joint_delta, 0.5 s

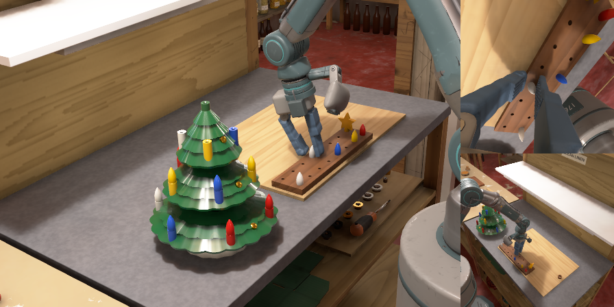R joints 0 30 110 -10 53 -113, 484 -34 37, -23 -14 -96, -84 -48 26, 20. Torso joints 163. Camera -447 891 690, 72 -53 -45, -61 -79 -6

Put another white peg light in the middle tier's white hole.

R500500499500501500489
